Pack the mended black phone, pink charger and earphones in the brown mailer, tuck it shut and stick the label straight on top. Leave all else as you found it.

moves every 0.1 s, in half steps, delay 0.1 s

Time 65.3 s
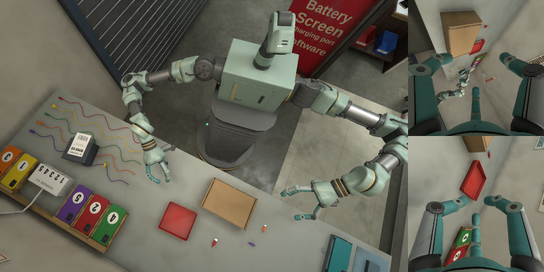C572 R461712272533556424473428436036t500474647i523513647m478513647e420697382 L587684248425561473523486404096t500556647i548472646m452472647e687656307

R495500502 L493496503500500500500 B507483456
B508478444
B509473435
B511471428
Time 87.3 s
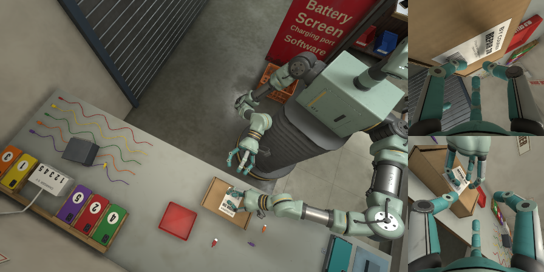C572 R544711283456526414417452528074t500455647i539522647m461523647e567745383 L537725252430570513472490405031t500523647i521487647m481489647e643657233

hold
Li503500501
Li505500501
Li506499501
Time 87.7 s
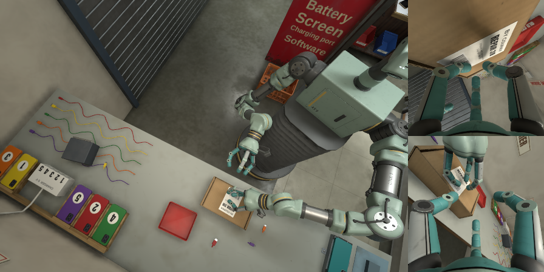C572 R544711283456526414417452528074t500455647i539522647m461523647e567745382 L538726253430571513472490405026t500523647i515490645m481489647e643658233

Li507499502
Li508498502
hold
Li509497503
Li510497503
R501496502 Li510497503
Li510497503
Li511497503
R501498502
Li512496503
R501498502
Li513496503
R501496502 L501506502t500504500i516494503m496498500
R501488502 L501498502t500512500i525489501m489494500
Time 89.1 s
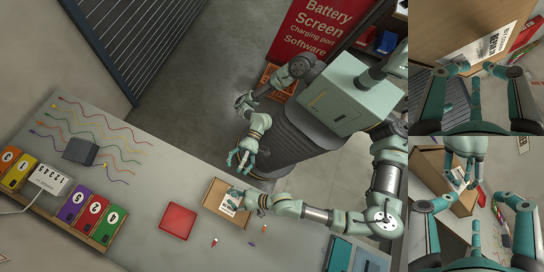C572 R544711283456526414417452528074t500455647i539522647m461523647e567745383 L538725253430571513472490405027t500523647i517490646m481489647e643657233

R501478502 L503488501t500520500i535483499m483490500
R495462502 L513470501t500518500i539480498m484491500
R486452504 L529456501i537481498
R469448509 L554446498i532484497
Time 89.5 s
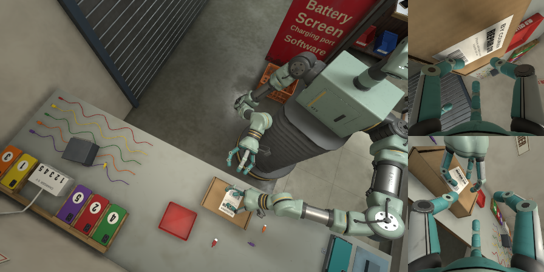C572 R544709283456526414417452528074t500455647i539522647m461523647e566744381 L537723253430570513472490405062t500541647i532482645m466480647e644656233

R453452516 L578440499e568452477
R432464523 L606438497i511495498e596446471
R416474528 L628440498i487506503e615450469
R407484532 L642446499i479510504e631462469
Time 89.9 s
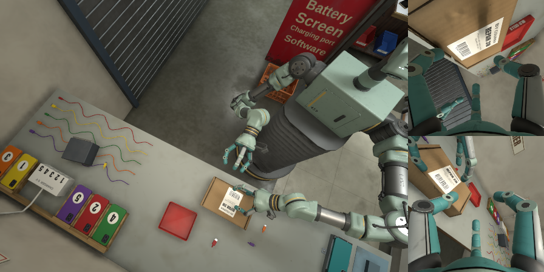C572 R537702285456526414417452528074t500455647i539522647m461523647e559740380 L547715252430571513472490404091t500545647i562466643m461478647e653649229

R401488533 L648452498i480510503e639470474
R399492533 L650452498i488506501e645474482
R399492533 L650454498e649478491
R406492530498500501500 L639458498e642484499
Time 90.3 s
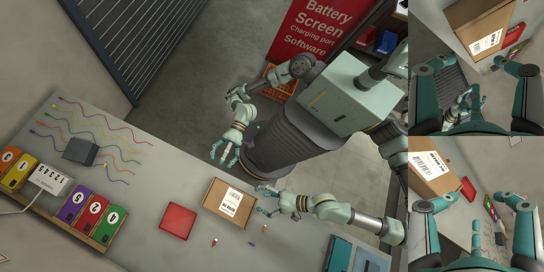C572 R522700290456526414417452528074t500455647i539522647m461523647e551734390 L570707251430570512473490404076t500545647i541477646m461478647e675643225

R418492527 L624462500e627492505
R437494521 L597470501e599498507
R454496516 L568478501e570500506
R474496509 L540488502
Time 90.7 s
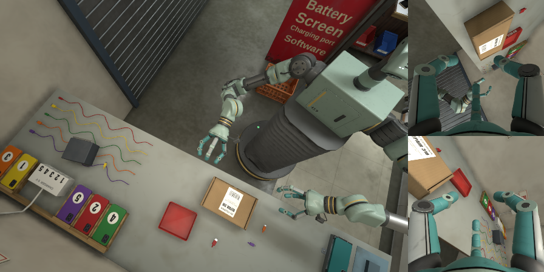C572 R509699294456526414417452528074t500455647i539522647m461523647e546729398 L590701250430570513473490404074t500545647i539477647m461478647e697641225

hold
R495498504
hold
hold
